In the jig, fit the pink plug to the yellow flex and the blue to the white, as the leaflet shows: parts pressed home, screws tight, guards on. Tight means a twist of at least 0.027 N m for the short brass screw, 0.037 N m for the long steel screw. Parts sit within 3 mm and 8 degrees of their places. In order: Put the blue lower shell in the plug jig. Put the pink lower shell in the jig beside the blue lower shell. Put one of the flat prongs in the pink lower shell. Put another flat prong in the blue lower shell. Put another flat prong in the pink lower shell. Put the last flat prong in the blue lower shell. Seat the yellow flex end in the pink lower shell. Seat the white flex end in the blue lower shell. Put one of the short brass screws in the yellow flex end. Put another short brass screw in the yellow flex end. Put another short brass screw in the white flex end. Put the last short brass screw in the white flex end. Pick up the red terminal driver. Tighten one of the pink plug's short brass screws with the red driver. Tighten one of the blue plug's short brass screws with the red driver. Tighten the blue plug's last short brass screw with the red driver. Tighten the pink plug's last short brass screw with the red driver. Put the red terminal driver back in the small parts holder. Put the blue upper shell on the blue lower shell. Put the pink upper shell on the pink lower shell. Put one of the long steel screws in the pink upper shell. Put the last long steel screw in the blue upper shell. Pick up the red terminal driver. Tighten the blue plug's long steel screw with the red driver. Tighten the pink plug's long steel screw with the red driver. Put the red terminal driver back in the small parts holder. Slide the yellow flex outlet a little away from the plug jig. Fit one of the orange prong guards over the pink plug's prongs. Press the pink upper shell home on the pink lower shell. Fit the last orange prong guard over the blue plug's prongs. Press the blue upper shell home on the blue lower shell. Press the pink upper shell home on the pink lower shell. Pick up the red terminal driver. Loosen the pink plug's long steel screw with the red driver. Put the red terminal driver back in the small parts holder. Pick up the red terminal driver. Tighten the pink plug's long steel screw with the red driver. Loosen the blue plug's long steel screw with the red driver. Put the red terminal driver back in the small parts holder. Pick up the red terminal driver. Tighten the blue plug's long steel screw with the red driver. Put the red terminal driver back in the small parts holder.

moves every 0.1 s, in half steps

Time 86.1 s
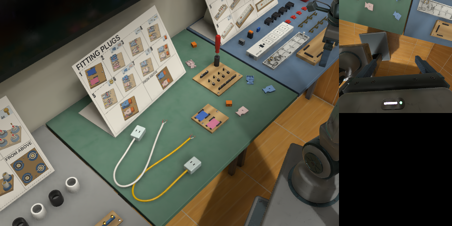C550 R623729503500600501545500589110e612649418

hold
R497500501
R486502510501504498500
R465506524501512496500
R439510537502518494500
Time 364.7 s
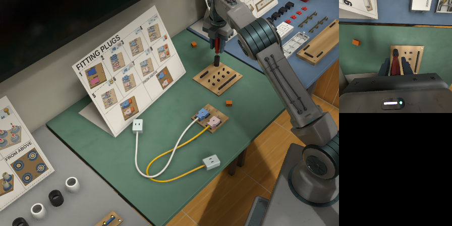C550 R541771561503600502579499439033e558690477

hold
R500500500500500500494
hold
R500500500500500500494
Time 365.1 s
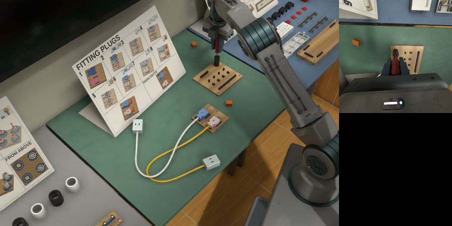C550 R541771561503600502579499439021e558690477

hold
R500500500500500500494
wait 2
R500494500
R500486500
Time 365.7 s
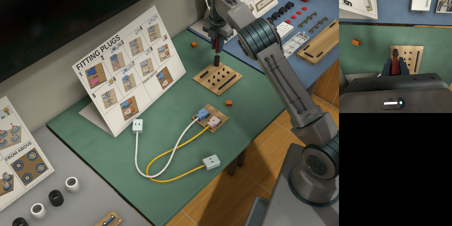C550 R541770561503600502579498439020e558690477

R500468500
R500452500
R500440500
R499440497500498500500
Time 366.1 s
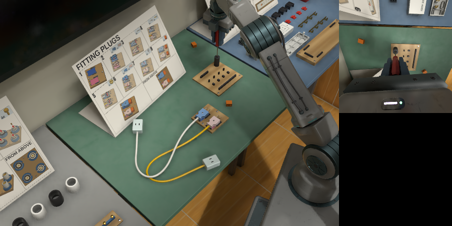C550 R541761561503600502579499439020e560688476

R496458486500482500500
R493480470500462500500
R489498450498436499500
R483504437498416499500
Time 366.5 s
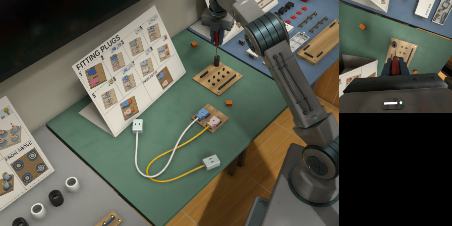C550 R539757554503600503595498468020e561682471

R482506427497402501500
R480508422497396501500
R480508420499392502500e522454453
R480508420500392500500e523460455
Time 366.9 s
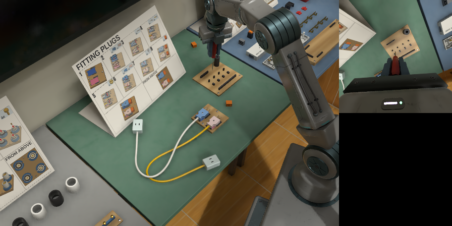C550 R535759538500600503591499541020e566671461

R480508420498392499500
R480508420498392499500
R480508420498390499500
R481508418498390499500
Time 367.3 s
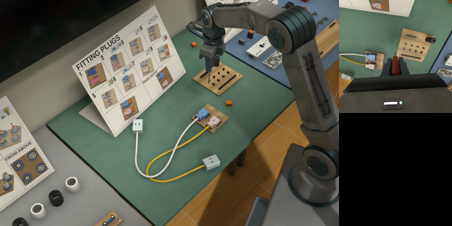C550 R531761522499600502537498593020e572664454

R481510418498392499500
R480510420498392499500
R480508420498392499500
R481508422501394498500
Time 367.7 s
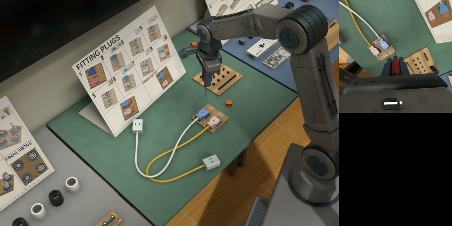C550 R527763505499600500461499592020e577660448

R485510430500406500500
R486510441498422499500
R490512461498444499500
R494512475500466500500
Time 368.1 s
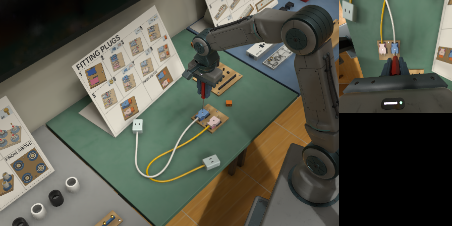C550 R524765494500600500422500562020e579658445

R497508489500484500500
R499502496
hold
hold
hold
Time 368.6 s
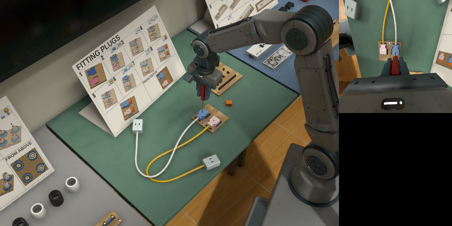C550 R524766493500600500419500559020e579658445

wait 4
R499502502500498500500
R499504502500496500500
R499504502
R502504501
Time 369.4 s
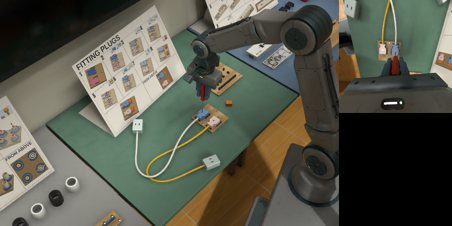C550 R524767494500600500418500557020e578659446

R504504499
R505502497
R501502498
R497502501501502498500
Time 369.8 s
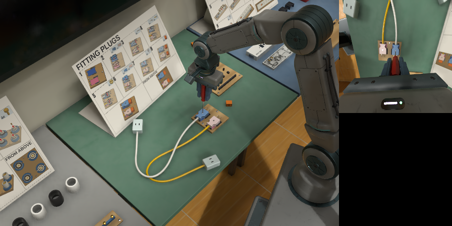C550 R524767494499600501418499557020e579658446

R497502501499510497500
R500502500500516500500
R503502499499514502500
hold
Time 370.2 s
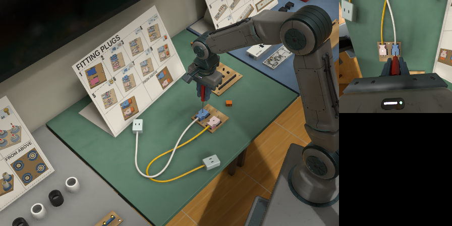C550 R524767494499600500423499564020e578658446

R500502500
hold
R500502500501508498500
R500502500501546498500
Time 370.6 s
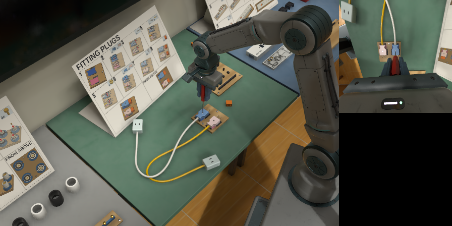C550 R524767494499600500425500566020e578659446

R500502500500588500500
R501502498500612500500
R501502498500618500500
R500502500500620500500
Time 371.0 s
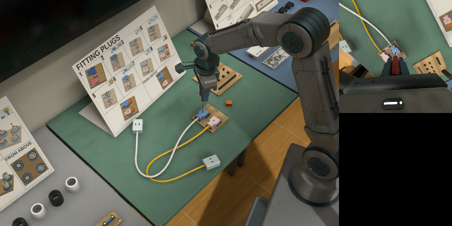C550 R524767494499600501485499599020e576658443

R500502500500620500500
R500502500500620500500
R498502499500618500500
R498502499500618500500
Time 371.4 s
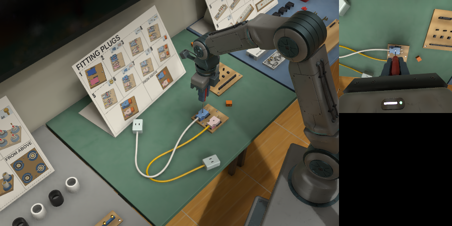C550 R524767493499600501564500577020e573658440

R498502499500620500500
R500502500500620500500
R500502500500618500500
R500502500500618500500
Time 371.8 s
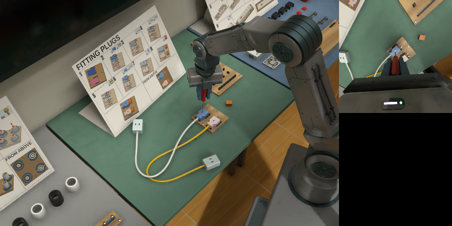C550 R524767493499600501600501504020e570659436

R500502500500620500500
R499502502500620500500e472506476
R499502502500610500500
R500498500
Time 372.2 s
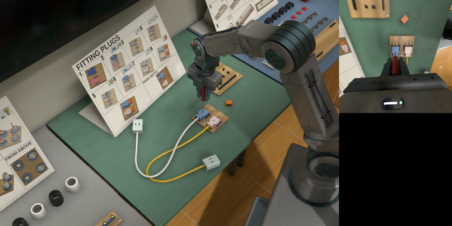C550 R524767493499600501577501437020e565660432

R500494500500504500500
R500492500500442500500
R500494500500400500500
R500498500500378500500
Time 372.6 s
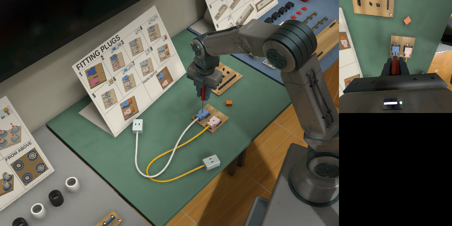C550 R524766493499600501588501453020e567659433

R502500501500376500500
R502500501500374500500
R502498501500374500500
R500498500500374500500
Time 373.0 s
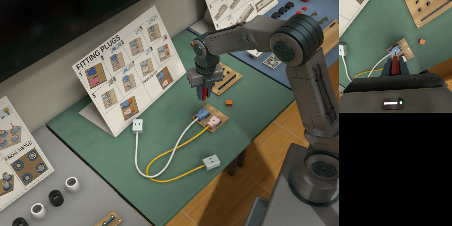C550 R524766494499600501592500540020e571658437

R500500500500374500500
R499500502500374500500
R499500502500374500500
R499500502500374500500
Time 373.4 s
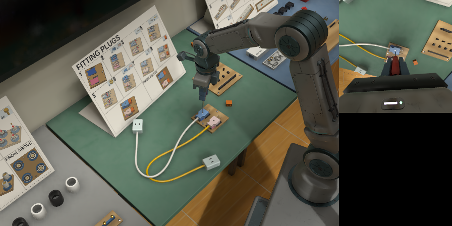C550 R524766494499600500527500596020e574658441

R499500502500374500500
R499500502500374500500
R500502500500382500500
R500504500500424500500
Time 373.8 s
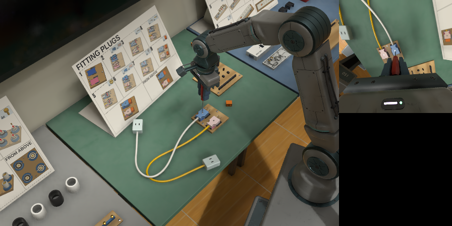C550 R524766494500600500443500582020e577658444

R501506498500470500500
R501504496
R504502495
R501502498500500500500
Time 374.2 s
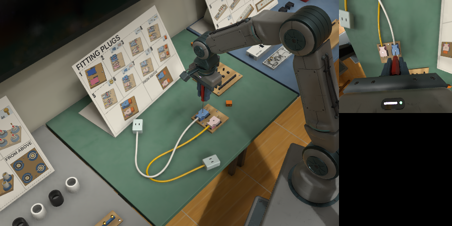C550 R524767494499600501432499574020e578658445

R497502501
R497504501498510499500
R500502500500518500500
R500502500500514500500
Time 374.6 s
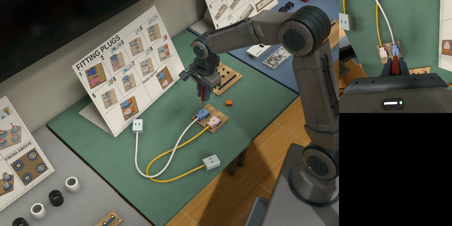C550 R524767494500600500437500577020e577658445

R500502500500506500500
hold
hold
hold
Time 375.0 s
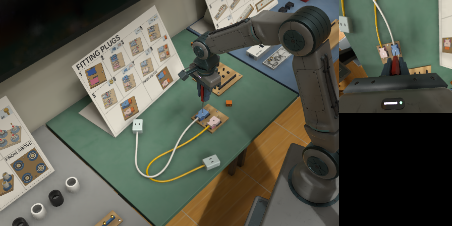C550 R524767494500600500439499579020e577658445

hold
R500502500500550500500
R500502500500600500500
R500502500500624500500
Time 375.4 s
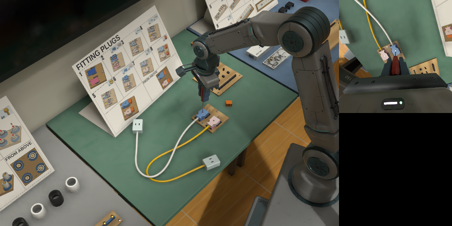C550 R524767494499600500468500595020e576658443

R500502500500626500500
R500502500500628500500
R500502500500628500500
R500502500500628500500
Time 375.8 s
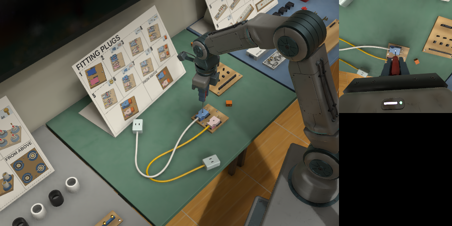C550 R524767494499600500553500585020e573658440

R500502500500628500500
R500502500500628500500
R500502500500628500500
R500502500500628500500
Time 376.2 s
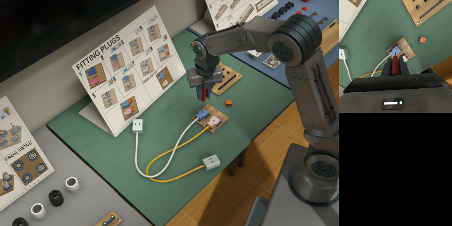C550 R524767493499600501599501511020e569659437

R500502500500628500500
R500502500500628500500e471508474
R500502500500618500500
R498498499501568498500
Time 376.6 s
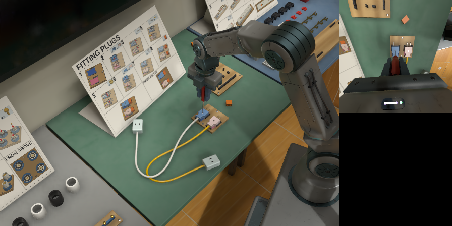C550 R524767493499600501572501431020e565660432

R500494500501508498500
R500492500500444500500
R502494501500400500500
R502498501500378500500
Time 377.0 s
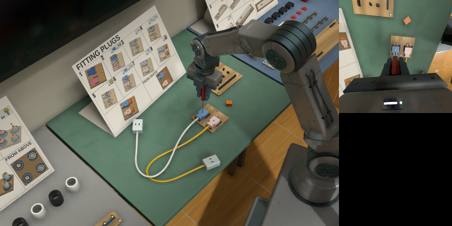C550 R524766493500600501588501453020e566659433

R502500501500374500500
R500500500500374500500
R500498500500374500500
R499500502500374500500
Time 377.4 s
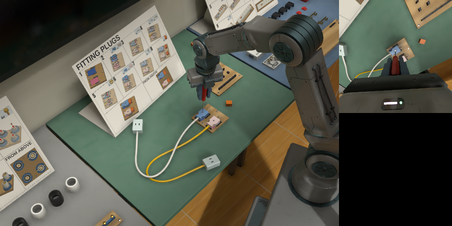C550 R524766493499600501592500539020e571658437

R501500503500374500500
R501500503500374500500
R500498500500374500500
R499500502500374500500
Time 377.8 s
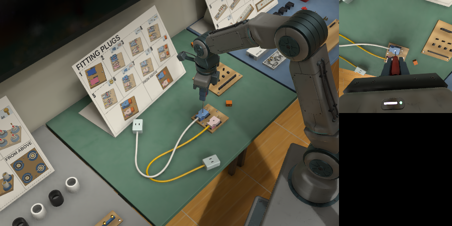C550 R524766494499600501527500596020e574658441

R499500502501374498500
R499502502500374500500
R498502499500382500500
R500504500500424500500
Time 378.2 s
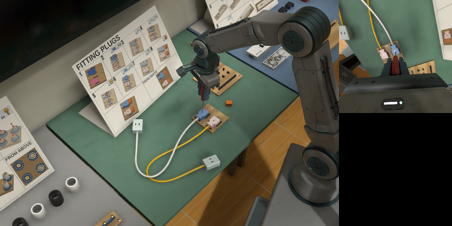C550 R524767494499600500443500582020e577658444

R501504498500468500500
R501504496
R503502497
R501502498
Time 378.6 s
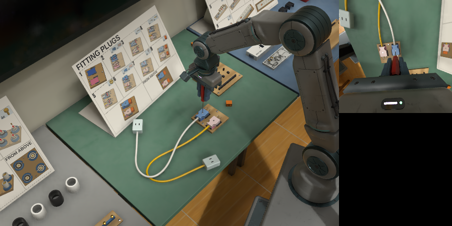C550 R524767494499600500432499573020e577658445

R499502502500502500500
R499502502498510499500
R500502500500518500500
R500502500500514500500
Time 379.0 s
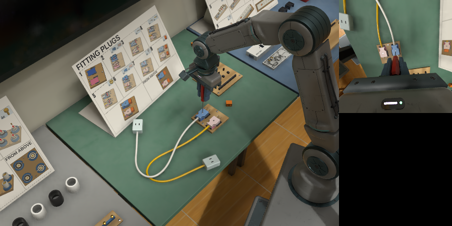C550 R524767494499600500435500576020e577658445

hold
hold
hold
R500502500500550500500
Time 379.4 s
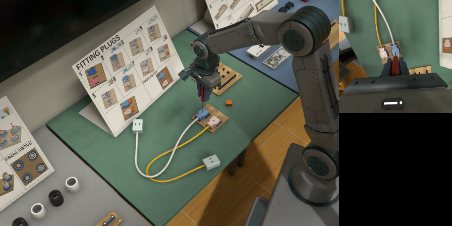C550 R524767494499600500439500579020e577658445

R500502500500600500500
R501502498500626500500
R501502498501626498500
R500502500500628500500
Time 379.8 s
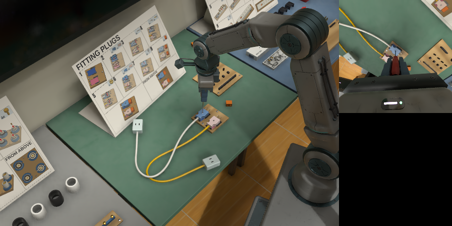C550 R524767494499600501511500599020e574658441

R500502500500628500500
R500502500500628500500
R498502499500626500500
R500502500500626500500
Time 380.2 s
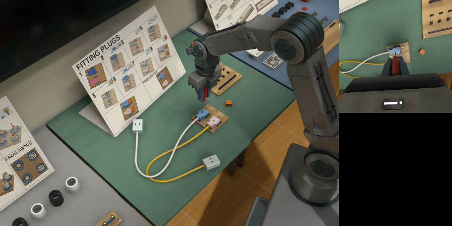C550 R524767493499600501585500553020e571659438

R500502500500628500500
R500502500500628500500
R500502500500628500500e473508474
R500502500500626500500
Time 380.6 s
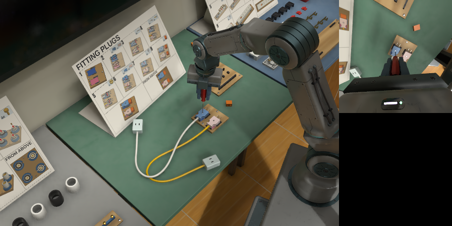C550 R524767493499600501594501466020e567659434

R500502500501616498500
R500498500501568498500
R500494500500508500500
R500492500500442500500
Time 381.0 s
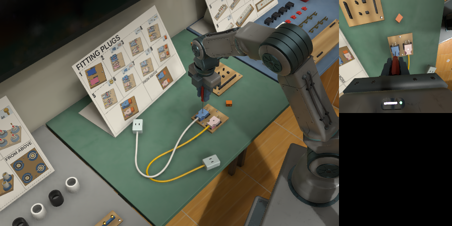C550 R524767493500600501567501426020e564660431

R502494501500398500500
R500498500500378500500
R502500501500374500500
R502500501500374500500
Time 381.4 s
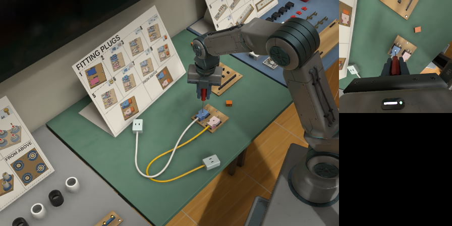C550 R524766493499600501600501496020e569659435

R500498500500374500500
R500498500500374500500
R499500502500374500500
R501500503500374500500
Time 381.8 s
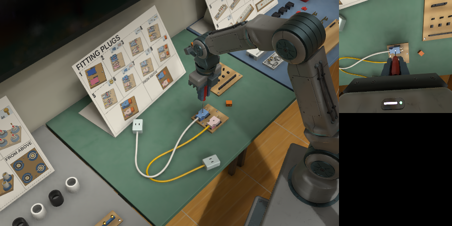C550 R524766494499600501566500575020e572658438

R499500502500374500500
R500500500500374500500
R499500502500374500500
R499500502500374500500
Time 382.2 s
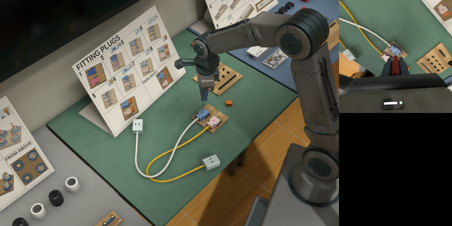C550 R524766494499600500482500598020e576658442

R500502500500382500500
R500504500500424500500
R500504500500470500500
R501504496
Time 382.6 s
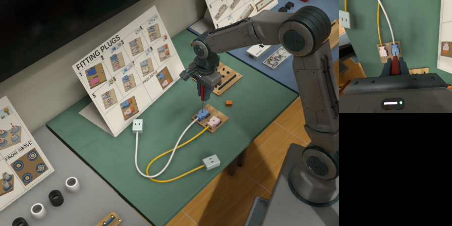C550 R524767494500600500432500574020e577658445

R504502495
R501502498500500500500
R499502502
R499504502498510499500
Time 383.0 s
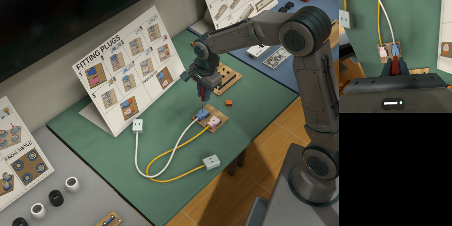C550 R524767494499600500432499573020e577658445

R500502500500518500500
R500502500500514500500
hold
R500502500
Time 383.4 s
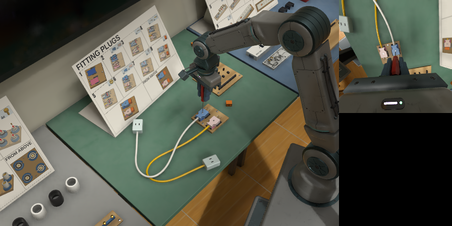C550 R524767494499600500438500579020e577658445

hold
R500502500500508500500
R500502500500550500500
R501502498500596500500
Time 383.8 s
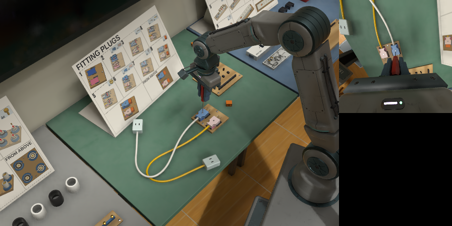C550 R524767494499600500449500586020e576658444

R501502498501622498500
R500502500501628498500
R500502500500628500500
R500502500500628500500
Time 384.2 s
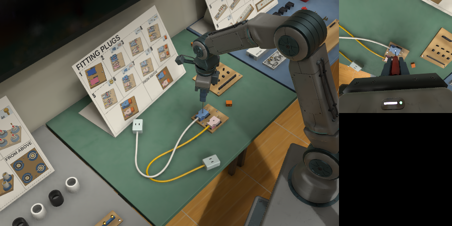C550 R524767494499600500534500594020e573658441

R500502500500626500500
R498502499500626500500
R500502500500628500500e476504477
R500502500500628500500
